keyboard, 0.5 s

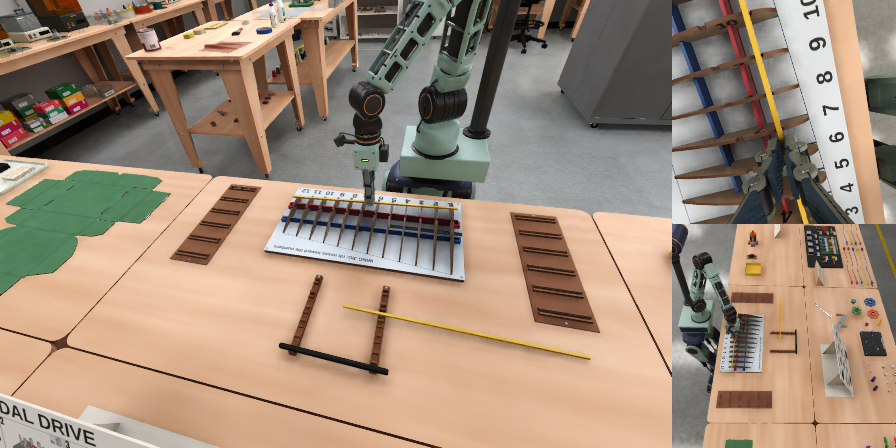R 58 556 703, 3 100 -1, 24 0 97, 5. Base. Camera 611, -5 68 73, 100 7 0

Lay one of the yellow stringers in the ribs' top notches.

> f11 x5
